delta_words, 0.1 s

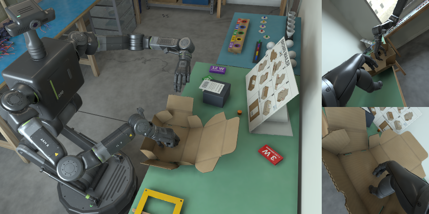R -60 1008 765, 2 100 0, 98 -2 20, 36, tips 16 25 124, 23 76 126, 6 76 126, -10 40 66, -21 39 60. L 11 901 1030, -9 90 -42, 20 43 88, 45, tips 14 -17 124, 24 -77 126, 6 -77 125, -10 -40 66, -22 -39 59. Base. Camera 1825, -6 70 71, 100 9 0

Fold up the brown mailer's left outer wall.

R left 3 down 14 near 2 tipleft 1 close 1t500499500i501502500m500497500r500500500l500500500 L right 13 down 30 away 30 cw 2t500500500r500500500l500500501 B500500500
